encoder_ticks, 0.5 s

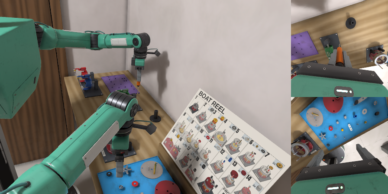R joints 69 54 -69 116 -100 98 -121, 518 -257 998, 0 0 -100, 0 -100 0, 110. L joints 68 50 -60 101 78 -104 42, 596 301 1029, 1 0 -100, -6 -100 0, 19. Torso joints 680. Base. Camera 530 -764 1536, 9 86 -50, 100 -6 8
2836,2658,1259,3364,915,3168,673,110,2824,2615,1364,3196,2933,860,2527,19,680,0,0,2048

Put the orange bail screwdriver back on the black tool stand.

2836,2659,1260,3366,916,3168,674,110,2839,2442,1319,2952,2841,921,2445,0,680,0,0,2048
